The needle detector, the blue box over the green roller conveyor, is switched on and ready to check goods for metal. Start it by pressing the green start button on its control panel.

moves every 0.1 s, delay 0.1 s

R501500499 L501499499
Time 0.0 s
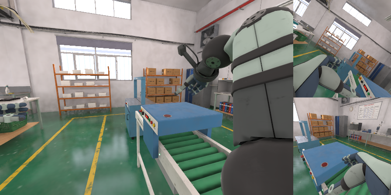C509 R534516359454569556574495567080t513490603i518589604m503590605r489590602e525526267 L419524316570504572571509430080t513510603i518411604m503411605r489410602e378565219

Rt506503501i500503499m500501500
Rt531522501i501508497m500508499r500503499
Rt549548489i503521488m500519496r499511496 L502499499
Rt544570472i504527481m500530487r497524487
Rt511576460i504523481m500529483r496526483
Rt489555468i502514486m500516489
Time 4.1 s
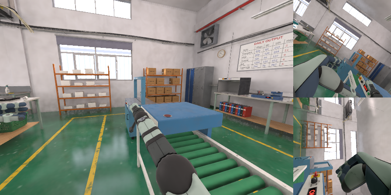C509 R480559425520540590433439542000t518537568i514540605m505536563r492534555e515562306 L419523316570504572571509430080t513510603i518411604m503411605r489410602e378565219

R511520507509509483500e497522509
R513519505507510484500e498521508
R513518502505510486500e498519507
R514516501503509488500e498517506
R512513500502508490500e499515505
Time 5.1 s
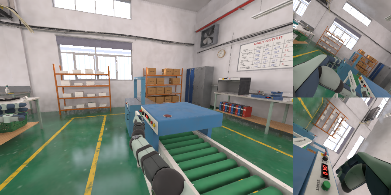C509 R490574429553510584424462553000t518537568i514540605m505536563r492534555e513574311 L419524316570504572571509430080t513510603i518411604m503411605r489410602e378565219

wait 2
R502500498
R504500499
R506500499
R508500500
R507500500
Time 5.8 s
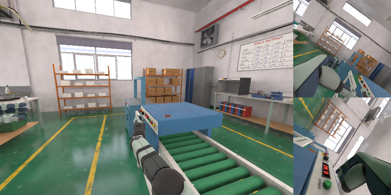C509 R491574429553510584424462553000t518537568i514540605m505536563r492534555e514573311 L419524316570504572571509430080t513510603i518411604m503411605r489410602e378565219

R507500500
R507500500
R507500500
R507500500
R507501500
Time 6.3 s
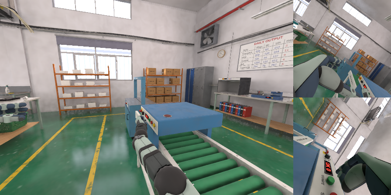C509 R494575430553510584424462553000t518537568i514540605m505536563r492534555e515572311 L419524316570504572571509430080t513510603i518411604m503411605r489410602e378565219

R507501500
R507500500
R507500500
R506500500
R506499500
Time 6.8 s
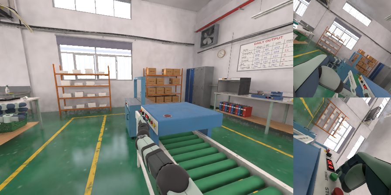C509 R497575431553511584424462553000t518537568i514540605m505536563r492534555e516571311 L419524316570504572571509430080t513510603i518411604m503411605r489410602e378565219

R507499500
R507499500
R506499499
R506499500
R507499500
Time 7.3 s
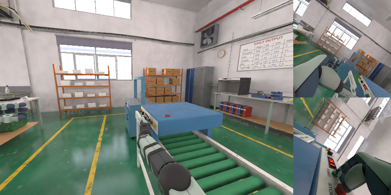C509 R500575431553511584424462553000t518537568i514540605m505536563r492534555e518570312 L419524316570504572571509430080t513510603i518411604m503411605r489410602e378565219

R508500500
R502499499500500500500
hold
hold
L501499499
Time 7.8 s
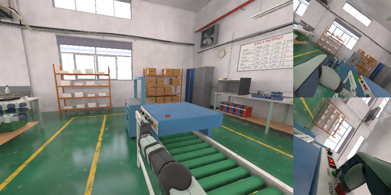C509 R500575431553511584424462553000t518537568i514540605m505536563r492534555e518570311 L420524316570504572571509430080t513510603i518411604m503411605r489410602e378565219

hold
hold
R501500498 L502499499
R491499494501501500500
R479498489
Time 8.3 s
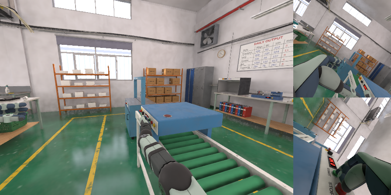C509 R499575431553510584424462553000t518537568i514540605m505536563r492534555e517570311 L419524316570504572571509430080t513510603i518411604m503411605r489410602e378565219

R470496482500500501500
R467494475
R471491469
R478490467e490476480
R486490470e497476485
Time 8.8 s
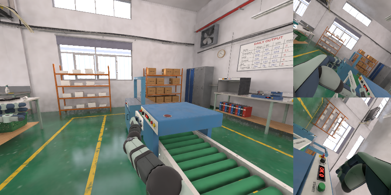C509 R483572419553510584424462553000t518537568i514540605m505536563r492534555e508563302 L419524316570504572571509430080t513510603i518411604m503411605r489410602e378565219

R494492477e502482490
R498496487
hold
hold
hold
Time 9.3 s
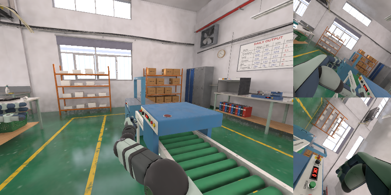C509 R480570411554510584424462553000t518537568i514540605m505536563r492534555e509557299 L419523316570504572571509430080t513510603i518411604m503411605r489410602e378565219

hold
hold
R502498499
R503498498
R503498498
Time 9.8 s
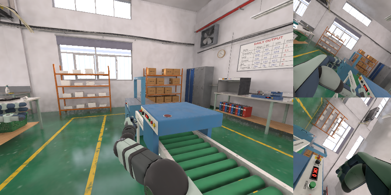C509 R480570411554510584424462553000t518537568i514540605m505536563r492534555e509557299 L419523316570504572571509430080t513510603i518411604m503411605r489410602e378565219

hold
hold
hold
Rt500500503i500504501m500500501
Rt499496519i499518504m500502513r500499507
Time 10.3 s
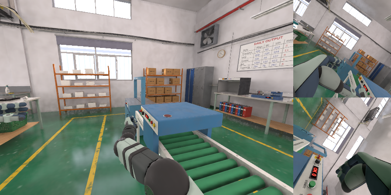C509 R480569411554510584424462553000t518537568i514540605m505536563r492534555e509556299 L419523316570504572571509430080t513510603i518411604m503411605r489410602e378565219

Rt497479533i500531503m499512530r499504527
Rt495459532i502538500m498538539r498530545
Rt496456518i504533496m499550529r498555538
Rt498471505m500537513r499552520
Rt499486498m500520501r500528503
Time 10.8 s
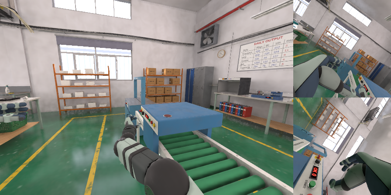C509 R480569411554510584424462553067t513498605i516580607m503576605r490569603e509556299 L419523316570504572571509430080t513510603i518411604m503411605r489410602e378565219

Rm500509500r500512498
hold
Rm500503500
hold
hold
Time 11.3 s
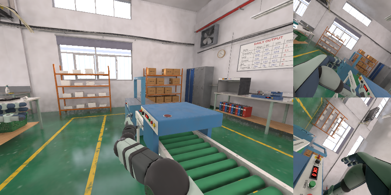C509 R480569411554510584424462553080t513490603i517585606m503590606r490590602e509556299 L419523316570504572571509430080t513510603i518411604m503411605r489410602e378565219

hold
hold
hold
hold
hold
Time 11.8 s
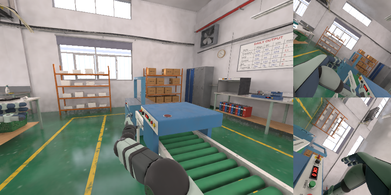C509 R480569411554510584424462553080t512490603i517585605m503590605r490590602e509556299 L419523316570504572571509430080t513510603i518411604m503411605r489410602e378565219

hold
hold
hold
hold
hold
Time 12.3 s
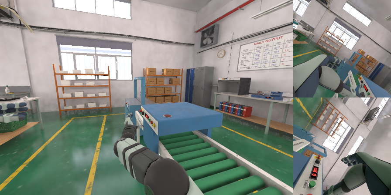C509 R480569411554510584424462553080t512490603i517585605m503590605r490590602e509556299 L419523316570504572571509430080t513510603i518411604m503411605r489410602e378565219

hold
hold
hold
